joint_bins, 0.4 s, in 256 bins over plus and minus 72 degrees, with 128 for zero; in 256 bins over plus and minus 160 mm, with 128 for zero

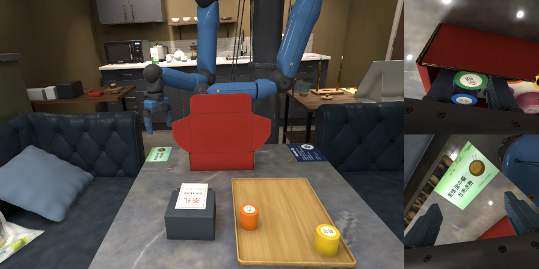R joints 9 -1 110 0 -109 -89, 420 -270 871, 0 1 -100, -98 17 0, 94. L joints -56 8 84 -20 -90 86, 374 -81 797, 30 18 -94, -50 87 0, 47. Torso joints 726. Base. Camera 1155 418 1226, -78 -51 -37, -53 85 -5

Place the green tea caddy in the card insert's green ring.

128 128 128 128 128 128 255 128 128 128 128 128 128 168 128 128 128 128
